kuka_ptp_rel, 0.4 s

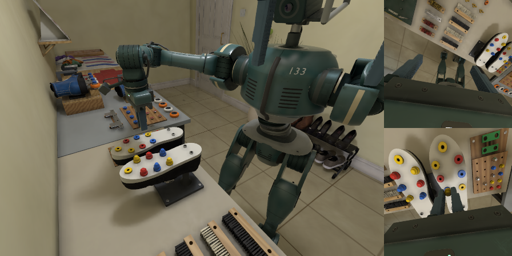R joints 102 56 -89 102 -81 99 63, 451 -266 223, -1 1 -100, -27 -96 -1, 15. L joints 148 15 -130 60 -34 105 -148, 470 151 481, 0 0 -100, 0 -100 0, 110. Torso joints 369. Base. Camera 728 203 527, -63 -58 -52, -68 74 1

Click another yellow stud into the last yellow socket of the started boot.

R: PTP_REL {A1 -2.69, A2 -16.33, A3 -0.50, A4 -19.29, A5 -2.46, A6 -1.97, A7 -3.29}
R: GRIP(0.0)
